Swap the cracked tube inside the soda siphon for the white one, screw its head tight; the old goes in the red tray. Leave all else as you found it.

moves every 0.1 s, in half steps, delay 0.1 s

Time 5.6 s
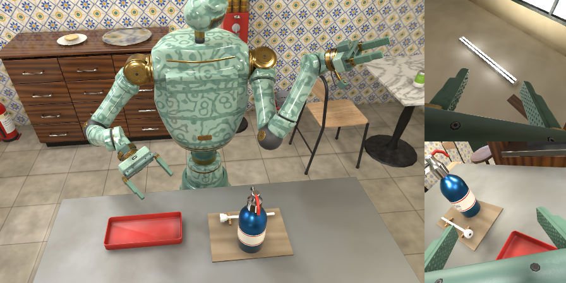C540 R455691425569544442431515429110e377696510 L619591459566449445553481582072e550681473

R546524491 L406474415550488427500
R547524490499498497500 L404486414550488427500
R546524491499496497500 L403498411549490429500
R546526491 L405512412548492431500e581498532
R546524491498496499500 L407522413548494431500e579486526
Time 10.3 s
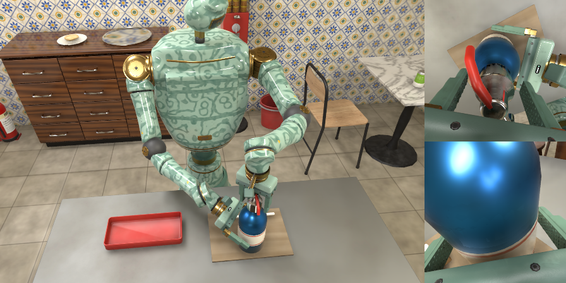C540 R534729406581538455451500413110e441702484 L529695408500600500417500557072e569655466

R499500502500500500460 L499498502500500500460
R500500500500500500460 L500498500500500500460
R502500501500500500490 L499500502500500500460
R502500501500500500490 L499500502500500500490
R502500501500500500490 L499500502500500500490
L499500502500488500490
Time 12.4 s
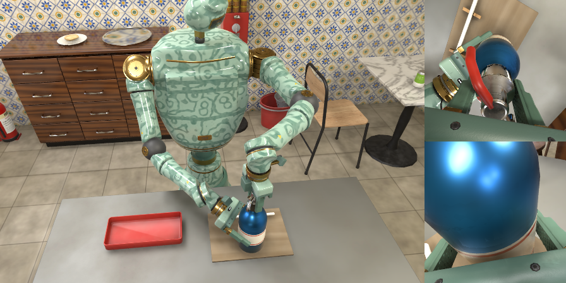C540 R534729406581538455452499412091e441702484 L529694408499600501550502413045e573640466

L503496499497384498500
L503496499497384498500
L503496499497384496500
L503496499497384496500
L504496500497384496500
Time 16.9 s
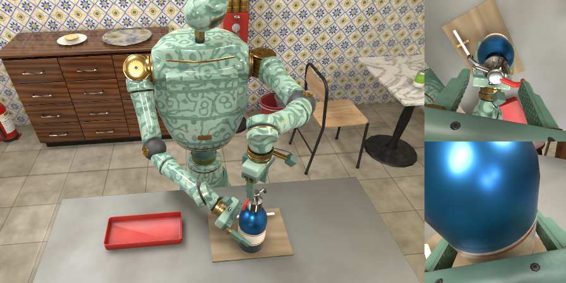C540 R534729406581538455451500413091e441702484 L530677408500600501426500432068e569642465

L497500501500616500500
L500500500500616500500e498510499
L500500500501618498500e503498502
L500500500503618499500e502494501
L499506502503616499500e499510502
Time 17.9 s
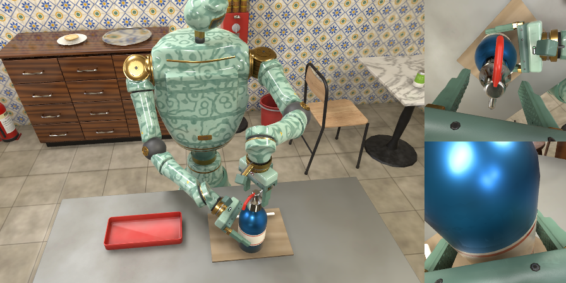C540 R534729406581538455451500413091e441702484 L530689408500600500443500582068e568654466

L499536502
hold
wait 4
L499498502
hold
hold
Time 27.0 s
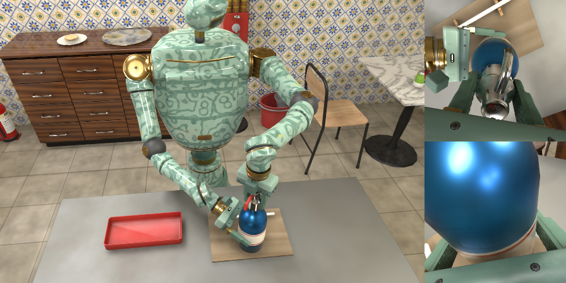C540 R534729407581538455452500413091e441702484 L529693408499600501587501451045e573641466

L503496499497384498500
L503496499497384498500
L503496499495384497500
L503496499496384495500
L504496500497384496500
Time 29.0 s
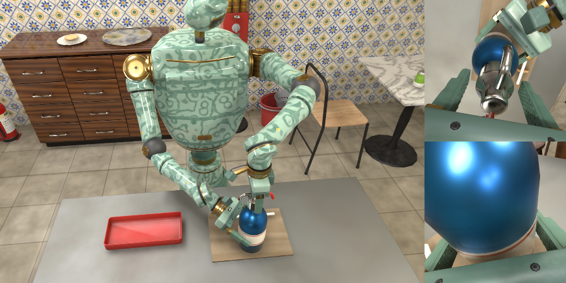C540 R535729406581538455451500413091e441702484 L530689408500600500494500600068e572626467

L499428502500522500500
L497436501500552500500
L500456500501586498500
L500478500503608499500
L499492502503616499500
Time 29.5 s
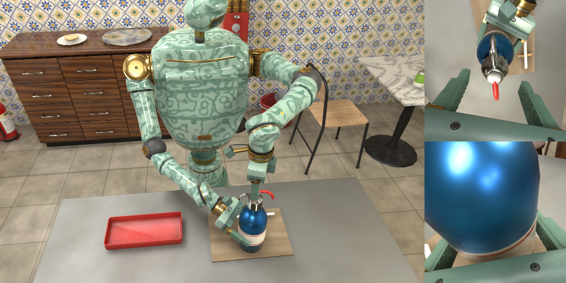C540 R535729406581538455451500413091e441702484 L530676408500600500548500588068e572623467

L499498502503616499500
L499500502501616498500
L497500501501616498500
L498500499501618498500
L498500499503618499500
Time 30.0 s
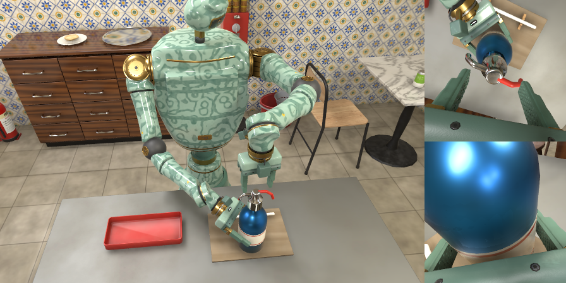C540 R535729406581538455451500413091e441702484 L529675408500600500599500513068e572629466

L499500502503616499500
L499500502503616499500
L499498502500616500500
L499498502500616500500
L499498502501616498500
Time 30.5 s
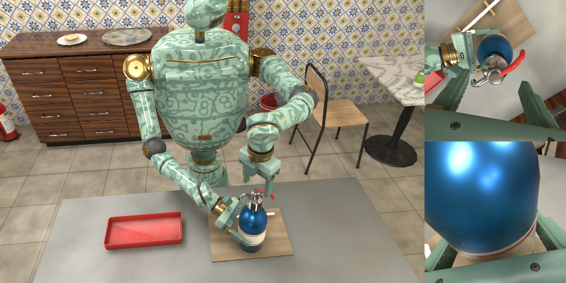C540 R534729406581538455451500413091e441702484 L529675408499600500560500420068e571636465

L497500501501618498500
L498500499503616499500
L500500500503616499500
L499500502501616498500e496516500
L499500502501618498500e500504500
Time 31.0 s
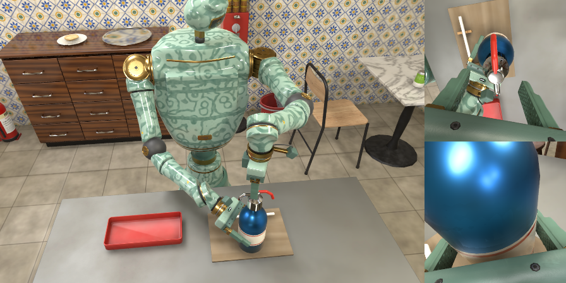C540 R534729406581538455451500413091e441702484 L529676408500600500451500413068e568643464

L500498500501616498500e500500500
L500498500502616501500e500500500
L499500502502618501500e502502501
L500500500503618499500e501500503
L500498500501616498500e500500500
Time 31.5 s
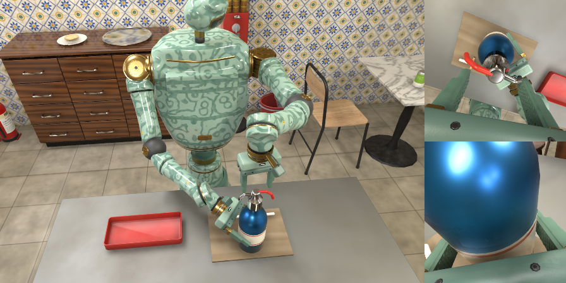C540 R534729406581538455451500413091e441702484 L529676408500600500401500489068e568643464

L499502502500616500500e499506497
L499512502502616501500e502512501
L500532500503600499500e500528504
L500558500501572498500
L497572501500540500500
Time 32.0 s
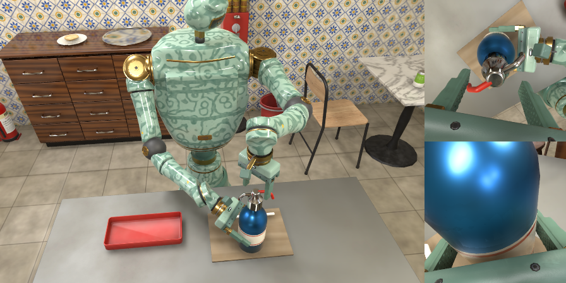C540 R534729406581538455451500413091e441702484 L530682408500600500437500578068e568649465

L499568502500516500500
L499548502
L499524502
hold
L500498500
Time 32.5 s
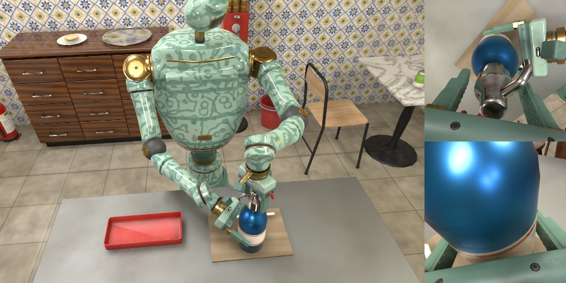C540 R534729406581538455451500413091e441702484 L529693408500600500443500582068e567657466

hold
L500498500500500500460
L499500502500500500460
L499498502500500500460
L499500502500500500490
L499500502499490502490
L499500502499468502490
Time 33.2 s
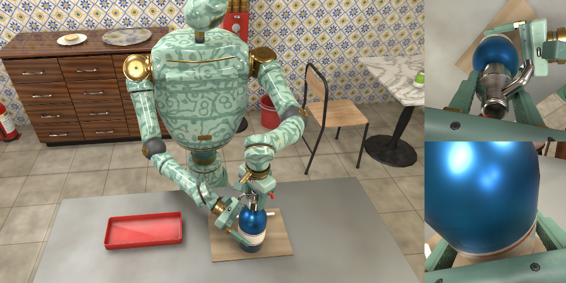C540 R534729406581538455451500413091e441702484 L530693408501600500443500582045e568657466

L500498500499438502500
L500498500497410501500
L500498500497392501500
L500496500497386501500
L500496500496384500500
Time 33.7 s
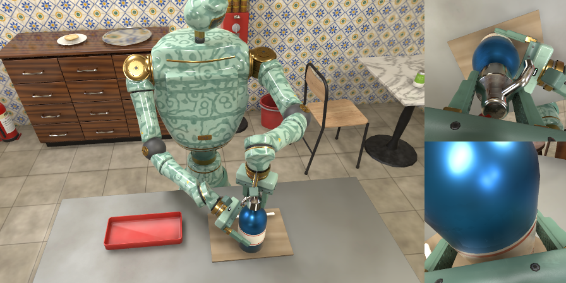C540 R534729406581538455451500413091e441702484 L529692408500600501403500525045e570652466

L500496500496384500500
L500496500497384498500
L502496501498384499500
L502496501498384499500
L502496501497384498500
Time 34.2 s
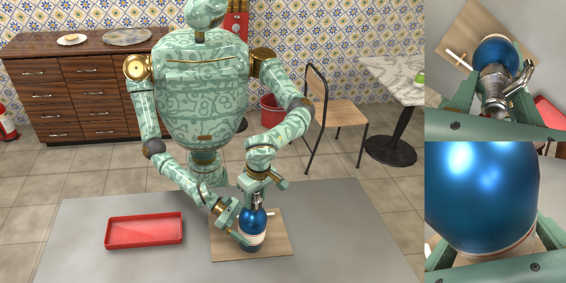C540 R534729406581538455452499413091e441702484 L529692408499600501429500429045e572646466

L502498501497384496500
L503498499498386499500
L503498499498384499500
L503498499498384499500
L502498501497384496500
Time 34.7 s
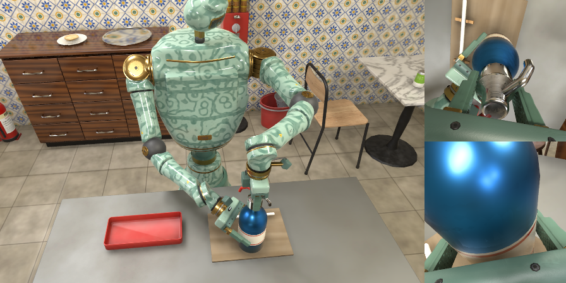C540 R534729406581538455452499412091e441702484 L529692408499600501515501401045e573642466

L503498502497384496500
L503498502497384496500
L504498500499384497500
L504498500499384497500
L503498502497384496500
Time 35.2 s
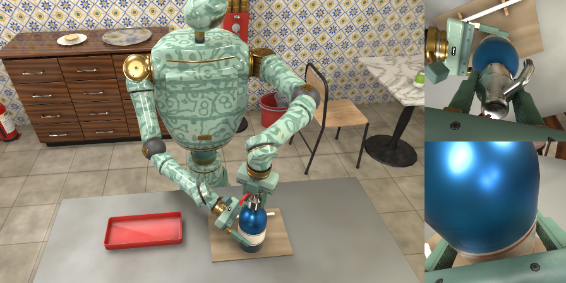C540 R534729407581538455452499412091e441702484 L529692408498600501593502463045e573636466

L503498502497386496500
L503498502499386497500
L504498500500398496500
L503498502500420496500e490470501
L503496502500450496500
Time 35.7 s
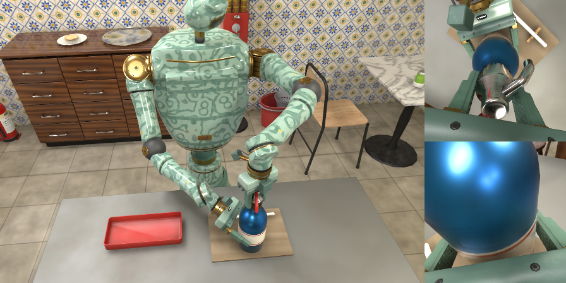C540 R534729406581538455452500412091e441702484 L529692408498600500581502558045e573630466

L501492503499478497500
hold
L502496501
L501496503501502498500
hold
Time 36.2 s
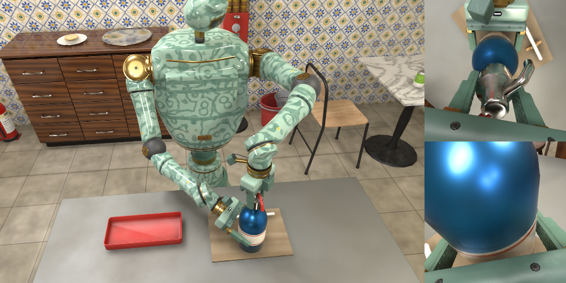C540 R535729406581538455452500412091e441702484 L529691408499600499566501575045e572626467

hold
R500500500501500498519 L502492501
R500498500 L502484501
R499488502 L501466503
R496476503 L507452504498504499500
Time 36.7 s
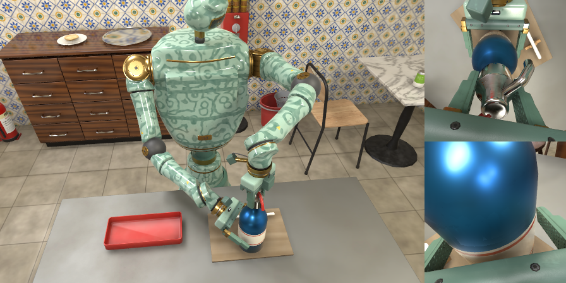C540 R534729406581538455452500412110e441702484 L530690408500600500566500575045e572625467

R495458504 L527456508493508496500
R494438503 L551472515488512493500
R494418503 L578498521483518490500
R495406504501500503500 L595518523479522488500
R496402503503500504500 L603530525477524487500
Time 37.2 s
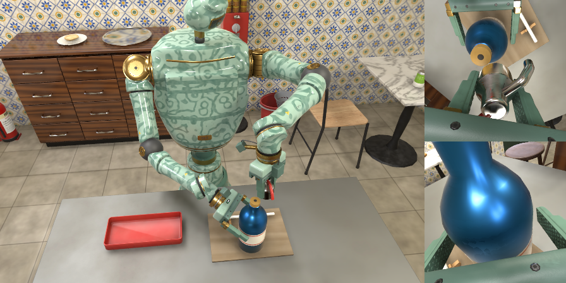C540 R533717407581538455452500412110e438702483 L540682410504599491572503569045e582621472

R499402502502500505500e501476470 L603530525478524486500
R502414501502500505500 L603528525478524486500
R504428500503500506500 L603528525477524487500
R504450500 L598526525477524487500
R502468501 L588524522480522487500
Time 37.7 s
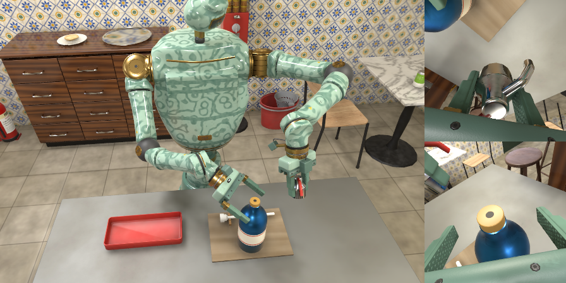C540 R533693407579543456451500413110e437694475 L569691416511593466587507549045e610630493

R500486500502500501500 L566518517485516489500
R498494499 L542510512490510494500
L519504506495504497500
hold
hold
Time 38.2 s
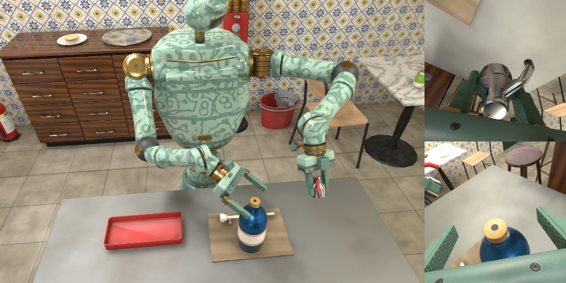C540 R533690407579544456451500413110e437693474 L582694419513588455592506539045e616634502

hold
R499500502500500500460
R498498503500500500460
R498498503500500500460
R499498502498500499460
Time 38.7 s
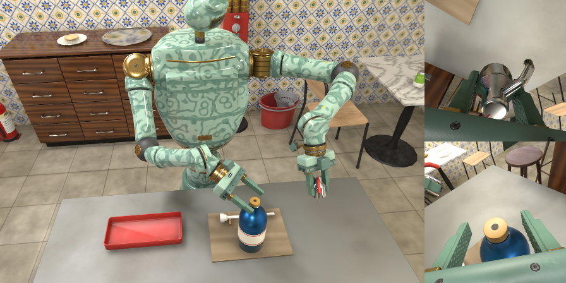C540 R533690407579544456451500413056e437693474 L582694419513588455592506539045e616634502

R500498500498500499475
R500498500500500500500
R500492500
R499482502e493486487
R499458502e487472474
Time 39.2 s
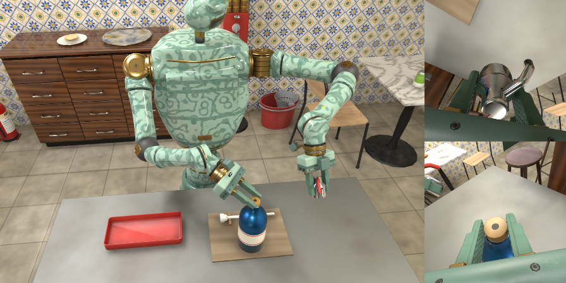C540 R533689407579544456451500413031e437693474 L582694419513588455592506539045e616634502

R500434500e483456461
R500408500e484438450
R500390500e483422445
R499378502e492416449
R499376502e494408453
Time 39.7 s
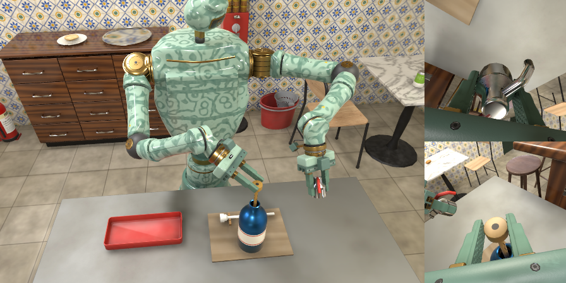C540 R533668407578544456451500413031e433680463 L582694419513588455592506539045e616634502

R499376502e497404460
R496380500501500498500e501410469
R483396502505506498500
R463418505511512497500
R433454508519520495500e452468491
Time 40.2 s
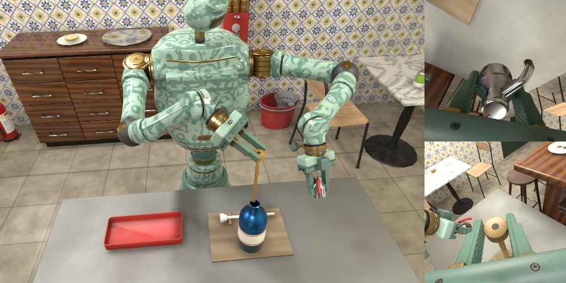C540 R529638408577545455448504415031e431655453 L583694419513588455592506539045e616634502

R409488511527528492500e427482496
R388514511534534492500
R377530511539538492500
R374538512541540493500e403506517
R376542513541542493500e402500523
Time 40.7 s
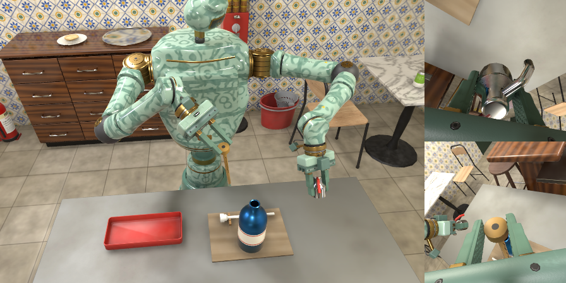C540 R501641411566554448427531439031e409655455 L582694419513589455592506539045e616634502

R383554512542542494500e415510528
R391568510543542492500
R402584507545544493500
R408594505545544493500
R412600506546546491500
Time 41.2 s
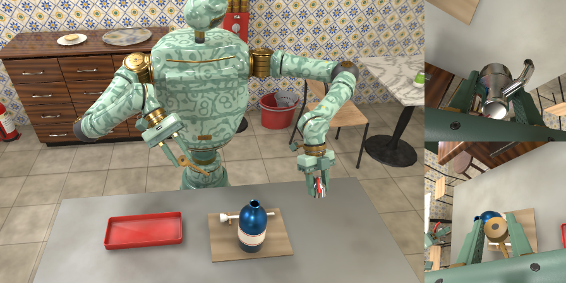C540 R477656413552568448416550481031e394659462 L582694419513588455592506539045e616634502

R415600505546546491500
R416600506545546493500
R416598506543546492500
R418598507543546492500
R417598509546544491500
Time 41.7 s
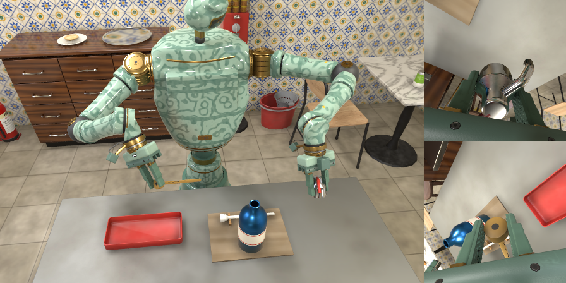C540 R453684415539584462426553542031e380671476 L582694419513588455592506539045e616634502

R417598509546544491500
R417596509543546492500
R420596508543546492500e489530533
R420594508543544492500
R422594509543544492500
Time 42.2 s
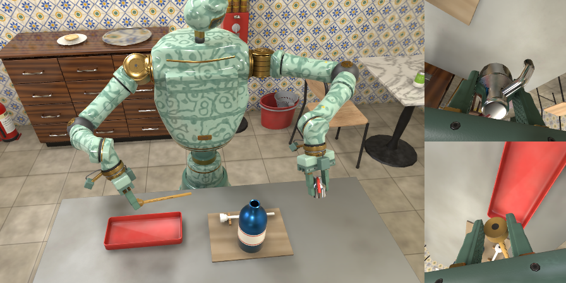C540 R432710417536592484457532584031e375678486 L582694419513588455592506539045e616634502

R422590509543544492500
R431582509541542493500
R441570508533534494500
R459550504523524497500
R473530503514516499500
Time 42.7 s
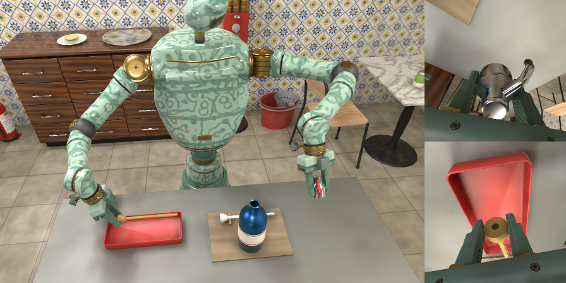C540 R415730419540592502489503599031e376681489 L582694419513588455592506539045e616634502

R487512502
hold
R502498501500500500500
R502498501
R500500500
R500508500
R501518498
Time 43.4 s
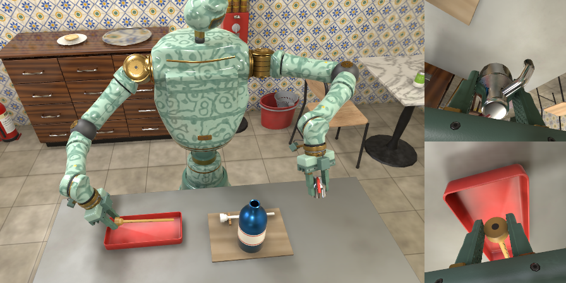C540 R414731419540592503492500600031e376681488 L582694419513588455592506539045e616634502

R503534499500498500500
R504548497
R504552497
R504546497498498499500
R500530500
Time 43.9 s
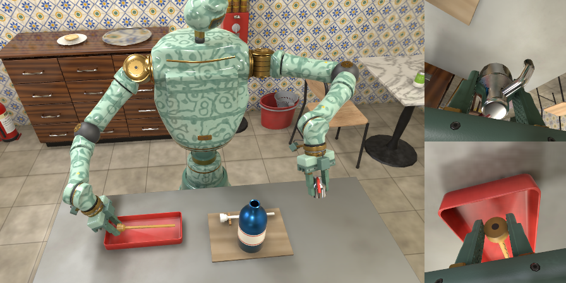C540 R415742418540592504491500600031e380685487 L582694419513588455592506539045e616634502

R500516500500500500500
hold
hold
hold
R499502502500500500525
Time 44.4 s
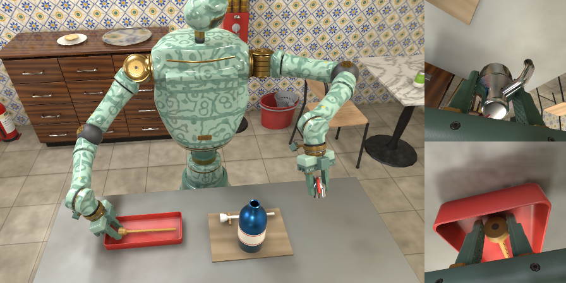C540 R415745418540591504491500600031e381686487 L582694419513588455592506539045e616634502

hold
hold
hold
R502492501
R504484500
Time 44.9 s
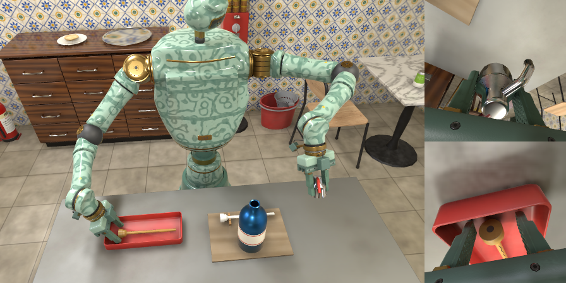C540 R415745418540591504491500600056e381686487 L582694419513588455592506539045e616634502

R509468500
R515450502
R529440505e494492499
R548440509
R574452512501500498500
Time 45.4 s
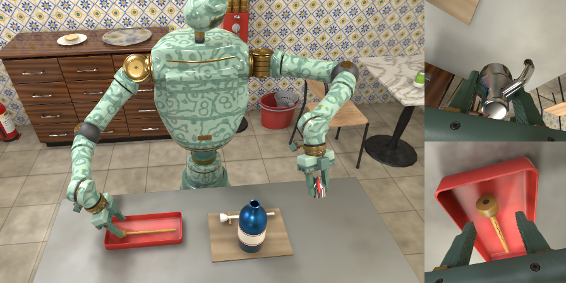C540 R421733419540592504491500600056e379684487 L582694419513588455592506539045e616634502

R597470515
R615488521
R623498521499502497500
R628502521e552522481
R628502521e553514475
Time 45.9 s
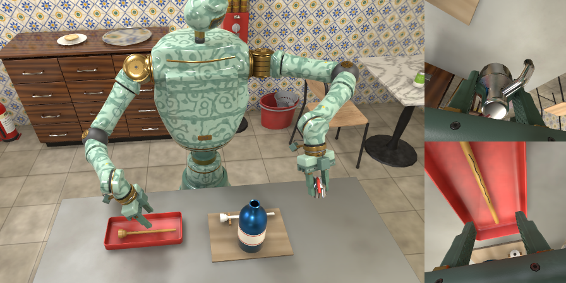C540 R450729423541591503492500600056e389689483 L582694419513588455592506539045e616634502

R627502523501500498500e556508470
R627502523502500497500e559504469
R628500521500500496500e564500467
R628500521e570498468
R619502521e569494470
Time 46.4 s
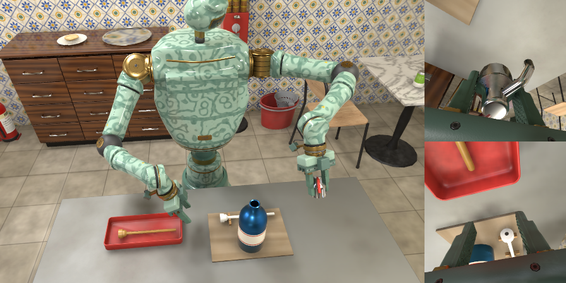C540 R480730428543590504492500600056e402690476 L582694419513588455592506539045e616634502

R607502518499500497500e565492474
R582500514
R554498510
R528500507
hold
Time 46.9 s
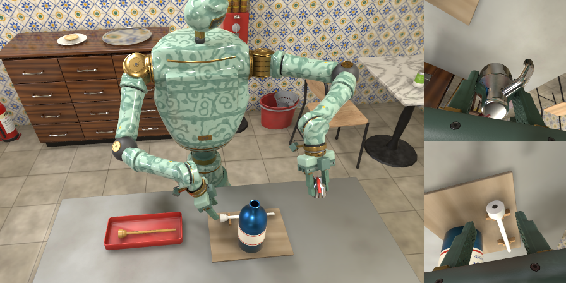C540 R502730431543590504492500600056e418689469 L582694419513588455592506539045e616634502

R500500500
hold
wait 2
R502506501
R505516503e503498499
R510532503e505498498
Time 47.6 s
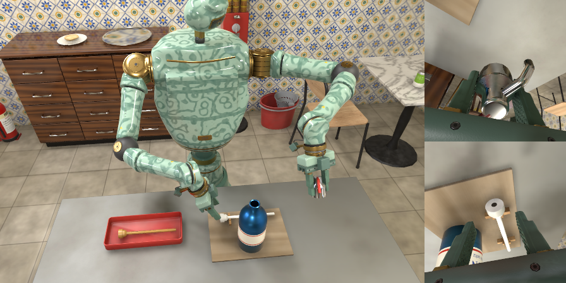C540 R503731431544590504492500600056e419689470 L582694419513588455592506539045e616634502

R511544504500498500500
R511548504
R508542502
R503530502
R502516501
